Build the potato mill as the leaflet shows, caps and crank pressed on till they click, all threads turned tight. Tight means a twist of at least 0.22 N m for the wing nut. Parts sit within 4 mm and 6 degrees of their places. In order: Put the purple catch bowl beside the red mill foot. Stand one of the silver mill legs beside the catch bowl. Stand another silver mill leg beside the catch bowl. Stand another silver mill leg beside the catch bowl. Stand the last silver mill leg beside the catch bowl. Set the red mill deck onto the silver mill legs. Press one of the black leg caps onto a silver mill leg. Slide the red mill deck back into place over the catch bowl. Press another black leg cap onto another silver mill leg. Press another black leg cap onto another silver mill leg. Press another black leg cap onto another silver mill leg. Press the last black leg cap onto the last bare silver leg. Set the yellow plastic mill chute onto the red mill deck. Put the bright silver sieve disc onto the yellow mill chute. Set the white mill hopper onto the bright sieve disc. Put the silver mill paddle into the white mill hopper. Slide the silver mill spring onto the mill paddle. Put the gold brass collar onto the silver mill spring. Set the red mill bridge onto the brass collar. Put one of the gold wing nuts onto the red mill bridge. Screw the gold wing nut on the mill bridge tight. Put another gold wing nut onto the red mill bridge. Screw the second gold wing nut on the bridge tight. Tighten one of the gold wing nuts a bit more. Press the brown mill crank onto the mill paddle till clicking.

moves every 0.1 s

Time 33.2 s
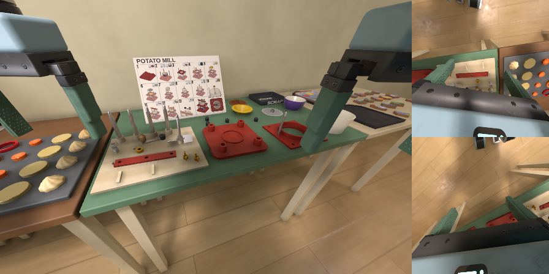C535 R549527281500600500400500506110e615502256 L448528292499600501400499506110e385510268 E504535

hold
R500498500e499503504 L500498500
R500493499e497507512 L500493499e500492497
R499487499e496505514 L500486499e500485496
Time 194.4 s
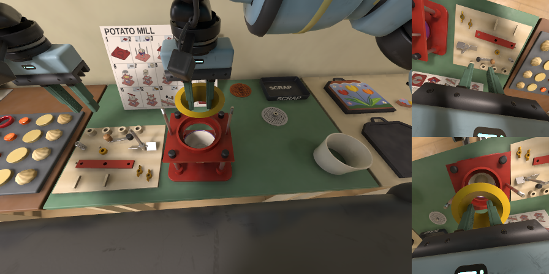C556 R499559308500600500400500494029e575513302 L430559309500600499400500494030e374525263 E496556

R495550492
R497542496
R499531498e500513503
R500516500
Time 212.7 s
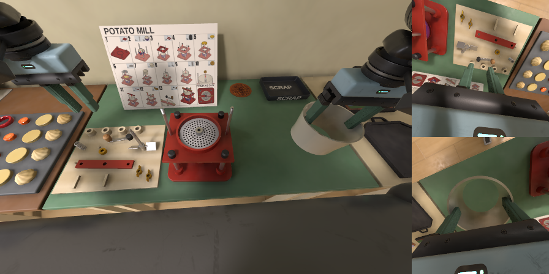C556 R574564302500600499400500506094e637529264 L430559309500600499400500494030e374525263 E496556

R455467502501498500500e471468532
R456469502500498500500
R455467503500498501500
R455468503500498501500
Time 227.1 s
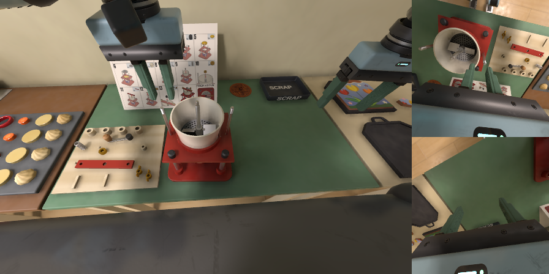C556 R584559311500600500401500512081e639526262 L477548307501600499400501498025e405509284 E496556

L450515502500499501500
L451517502500499501503
L452518502500499500500
L452520502
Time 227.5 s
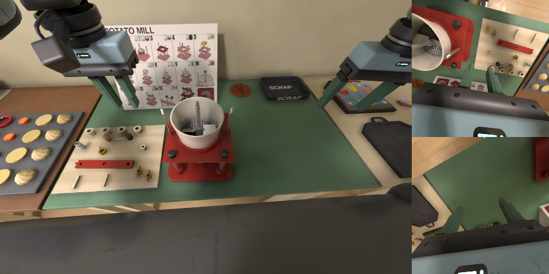C556 R584559311500600500401500512081e638526262 L455555308501600500400501497028e387517275 E496556

L452521502e467516473
L453521501500499501500e471513472
L453520501
L453520502500499500503
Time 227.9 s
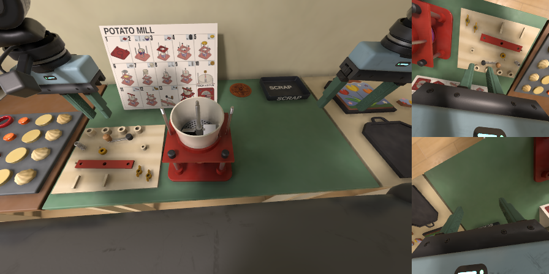C556 R584559311500600500401500512081e638526262 L434564308500600499400500496028e374524263 E496556

L453520503
L453520502
L453520502
L453520502501499500500e486509473
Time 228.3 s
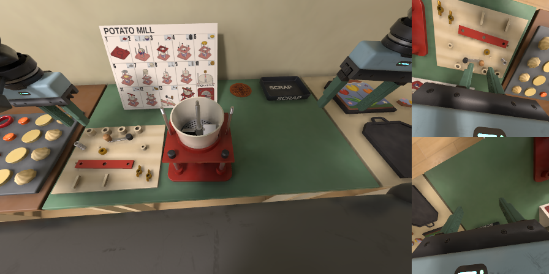C556 R584559311500600500401500512081e638526262 L413573309501600499400501495031e365531250 E496556

L453522502e488508474
L456525502500499501503e491509478
L465533502500499501500
L474539502
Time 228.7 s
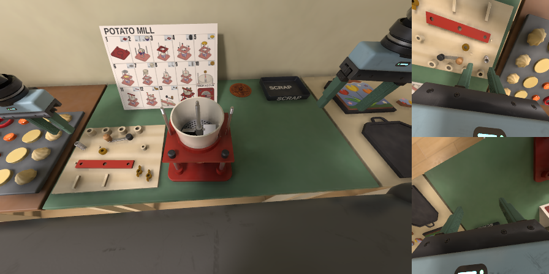C556 R584559311500600500401500512081e638526262 L394585310501600499400500494034e361535241 E496556

L485536500
L494528500
L500515500
hold
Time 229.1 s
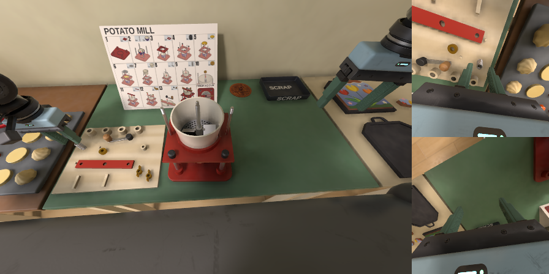C556 R584559311500600500401500512081e638526262 L390597310500600500400500494034e361539239 E496556

hold
hold
hold
L500508502
L500516503
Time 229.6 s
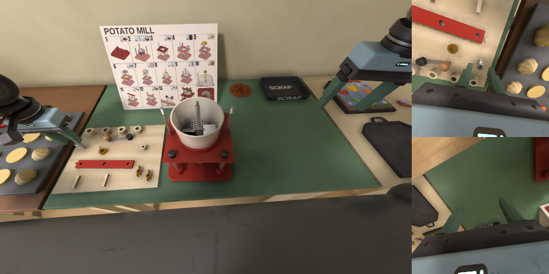C556 R584559311500600500401500512081e638526262 L390599310500600500400500494034e361539239 E496556

L501518502
L500515501
L500509500
hold
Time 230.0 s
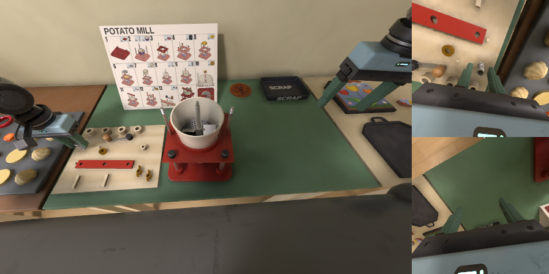C556 R584559311500600500401500512081e638526262 L391605310500600500400500494034e361541240 E496556

hold
L500499500500500500466
hold
L500500500
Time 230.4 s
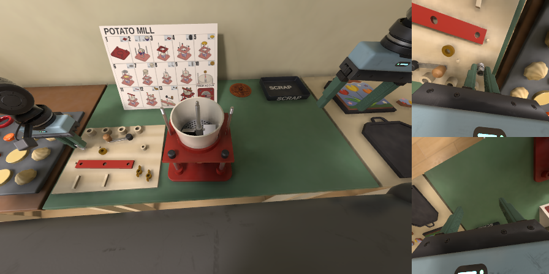C556 R584559311500600500401500512081e638526262 L391605310500600500400500494016e361541240 E496556

hold
hold
hold
L501486500
L504471500
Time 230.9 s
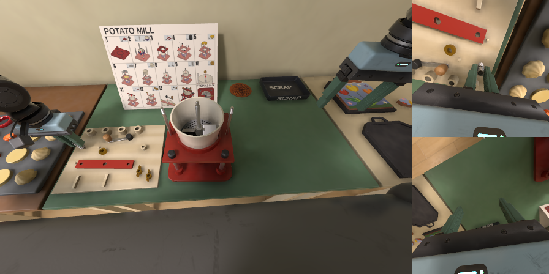C556 R584559311500600500401500512081e639526262 L391600310500600500400500494015e361540240 E496556

L512459500e501486504
L522455500
L533459500
L542466499
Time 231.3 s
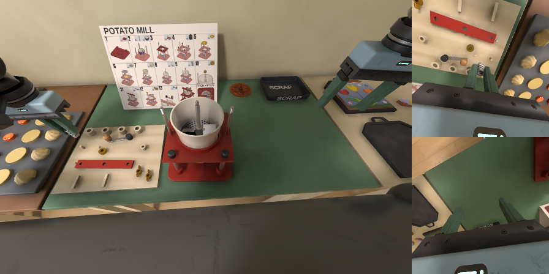C556 R584559311500600500401500512081e638526262 L402582310500600500400500494015e362535243 E496556

L546470499
L547472499
L548473499e517483528
L547473499
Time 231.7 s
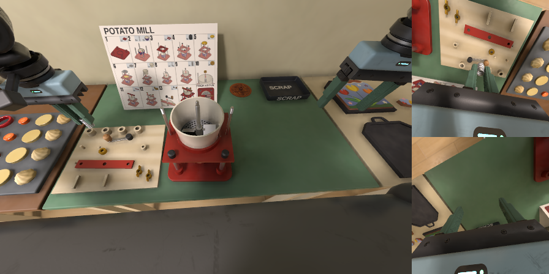C556 R584559311500600500401500512081e638526262 L423570310500600500400500493015e368529255 E496556

L548473499
L548473499
L547473499
L547473499e531478527
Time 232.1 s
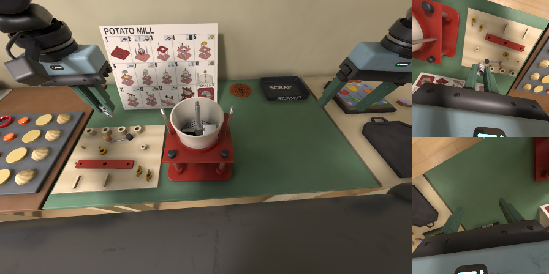C556 R584559311500600500401500512081e638526262 L444558310500600500400500493015e379522268 E496556

L548473499e534476525
L548473499e537478524
L547473499e538479521
L547473499e540478518
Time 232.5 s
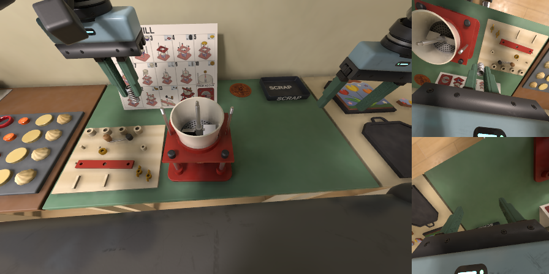C556 R584559311500600500401500512081e638526262 L465546309500600500400500493015e395511279 E496556

L547473499e542479516
L548472500e544479513
L548475500e545481510
L547480499500500500500e545484508
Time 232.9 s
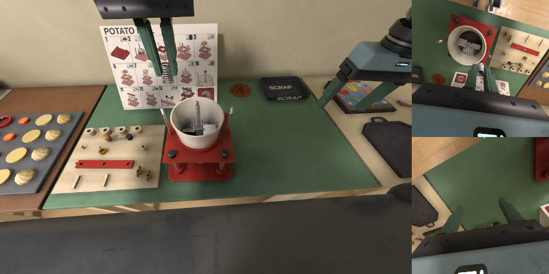C556 R584559311500600500401500512081e638526262 L487534309500600500400500493015e414502285 E496556

L538497499e534494507
L527515500e521503507
L513523500
L504519500
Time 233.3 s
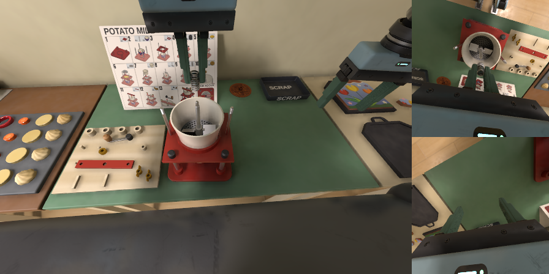C556 R584559311500600500401500512081e638526262 L497540309500600500400500494015e425502287 E496556

L500511500
hold
hold
L500500500
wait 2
L500501499
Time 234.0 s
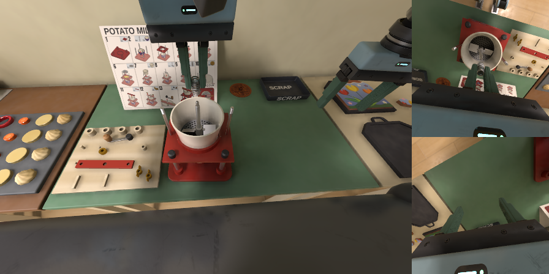C556 R584559311500600500401500512081e638526262 L497542309500600500400500493015e424503288 E496556

L500502497
L500503496
L500503496
L500503496
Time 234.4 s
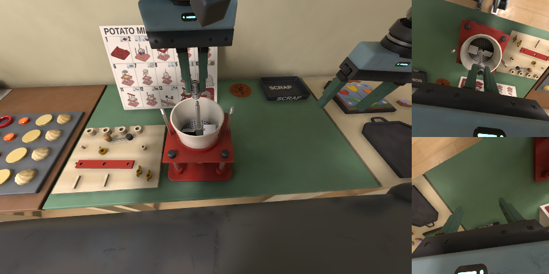C556 R584559311500600500401500512081e638526262 L497543307500600500400500494015e424504288 E496556

L500503496
L501504497
L501504499
L500505499
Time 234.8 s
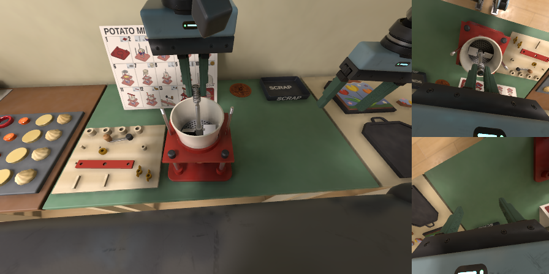C556 R584559311500600500401500512081e638526262 L497545306500600500400500494015e424504288 E496556

L499505499
L499505500
L500505500
L500506500
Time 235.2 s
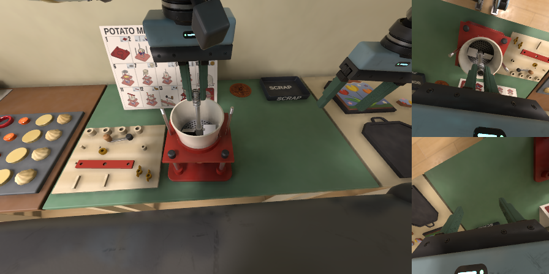C556 R584559311500600500401500512081e638526262 L497547306500600500400500494015e423506289 E496556

L500506501
L500505501
L500500500
hold
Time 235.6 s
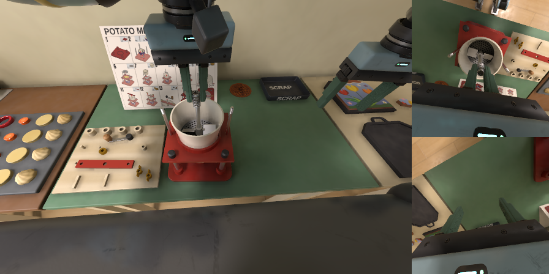C556 R584559311500600500401500512081e638526262 L497548306500600500400500494015e423506289 E496556

hold
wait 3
L500499501
L500497501
hold
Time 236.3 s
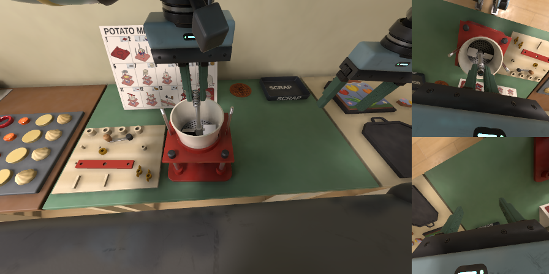C556 R584559311500600500401500512081e638526262 L497547306500600500400500494015e423506289 E496556

hold
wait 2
L501500501
L501501501
L500503501
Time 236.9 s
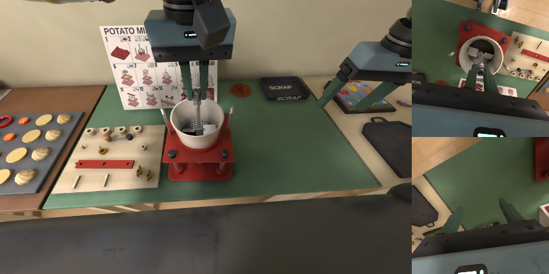C556 R584559311500600500401500512081e638526262 L497547307500600500400500494015e423506289 E496556

L500505500
L500505500
L500504500
hold
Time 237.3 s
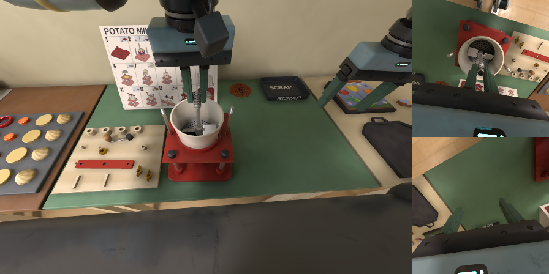C556 R584559311500600500401500512081e638526262 L497549307500600500400500494015e423507289 E496556

hold
hold
L500511500
L500523500
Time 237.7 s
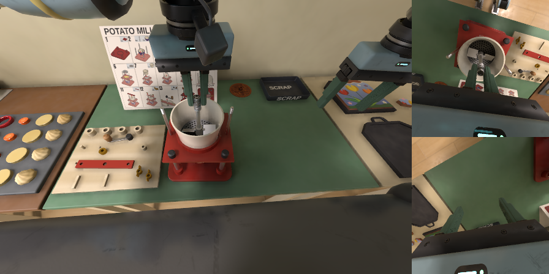C556 R584559311500600500401500512081e638526262 L497553307500600500400500494015e423508290 E496556

L500529500
L500529500
L500528500
L500523500
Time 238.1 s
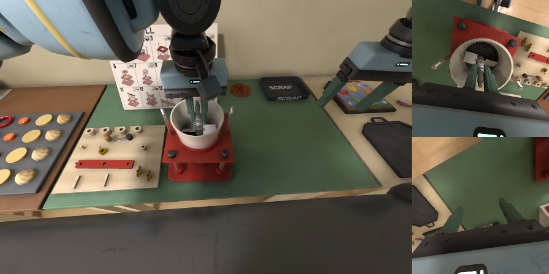C556 R584559311500600500401500512081e638526262 L497565307500600500400500494015e422515292 E496556

L500513500e499504501
L500504500e500500500
L500500500e500497499
Le500500500
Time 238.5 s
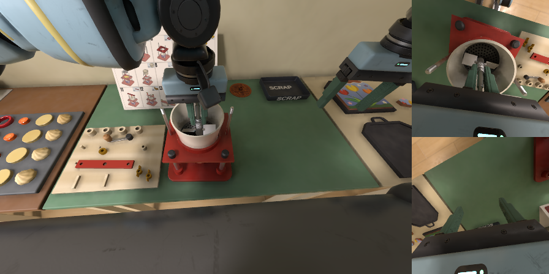C556 R584559311500600500401500512081e638526262 L497567307500600500400500494015e421515292 E496556

hold
hold
L500500500500500500513
hold
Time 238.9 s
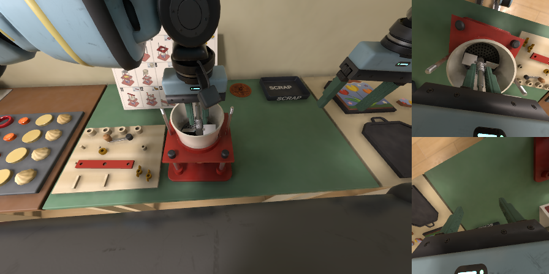C556 R584559311500600500401500512081e638526262 L497567307500600500400500494028e421516292 E496556

hold
hold
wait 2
L500487500
L500472500
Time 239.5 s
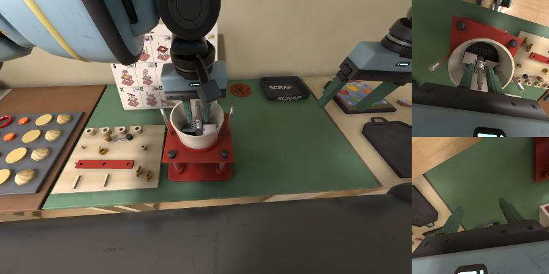C556 R584559311500600500401500512081e638526262 L497563307500600500400500494028e422515292 E496556

L500459500
L496455500e502475491
L480465500499498501500e486482489
L462479500500495500503e469493488
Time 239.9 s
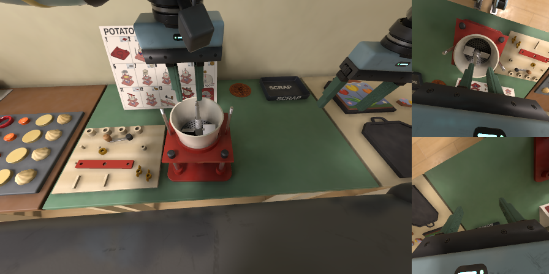C556 R584559311500600500401500512081e638526262 L491547307500600500400500491028e420506289 E496556

L452495500500494500500e458502486
L449506500500494500500
L450514500500494500500
L452518500500494500500
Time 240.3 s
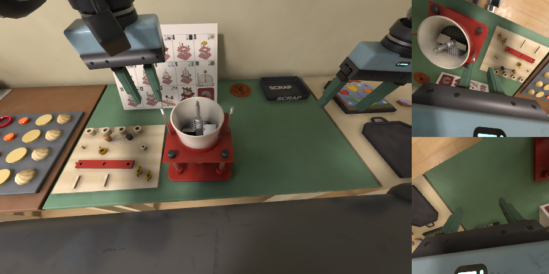C556 R584559311500600500401500512081e638526262 L469550307501600500402501482031e400510282 E496556

L455523500499495501500
L456528500499495501503
L459530500500496500500e467518478
L459531500500495500505
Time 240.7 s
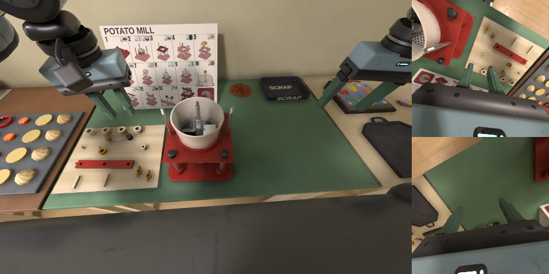C556 R584559311500600500401500512081e638526262 L450562306500600500403500475031e384519273 E496556

L458531500500495500500
L458532500500495500506
L458532500500495501500
L459531500500496501500
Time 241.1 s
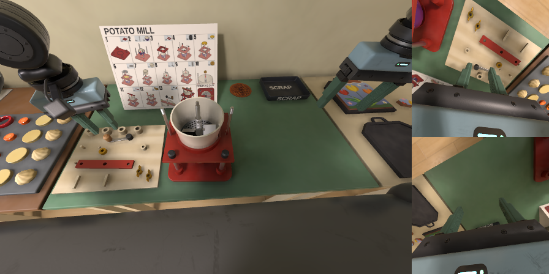C556 R584559311500600500401500512081e639526262 L432577306500600499405500468037e372528261 E496556

L460531500500496500500e481514472
L460531500501495500500
L461533501501495500503
L465534500500496500500
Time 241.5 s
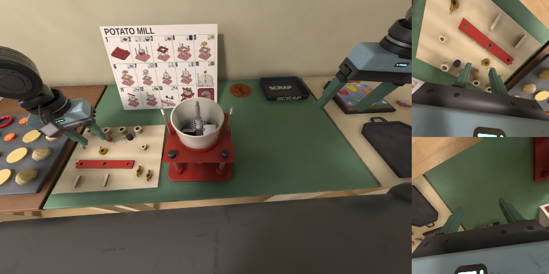C556 R584559311500600500401500512081e638526262 L414591306500600500408500461040e365535249 E496556

L477531500500497500500
L490525500
L498514500500500501500
L500505500
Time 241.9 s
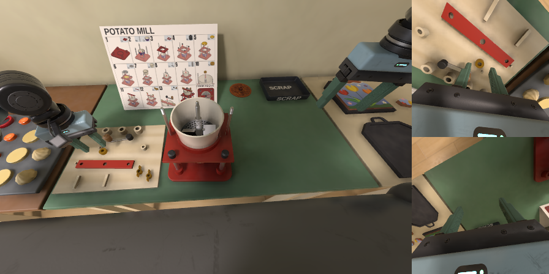C556 R584559311500600500401500512081e638526262 L410600306500600500408500460040e363539246 E496556

hold
hold
hold
L500509502
L500518502
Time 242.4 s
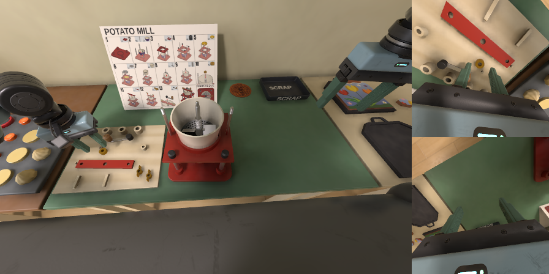C556 R584559311500600500401500512081e638526262 L410602307500600500408500460040e363539246 E496556

L500521501
L500519501
L501511500
L500504500e499497499
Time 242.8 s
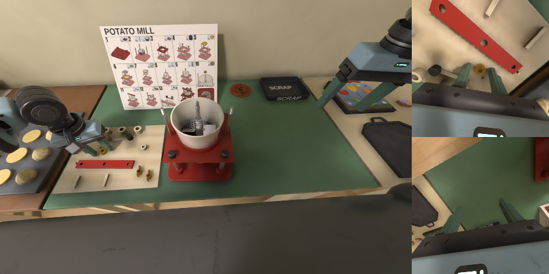C556 R584559311500600500401500512081e638526262 L410609307500600499408500460040e364542247 E496556

hold
L500499500501500500460
hold
hold
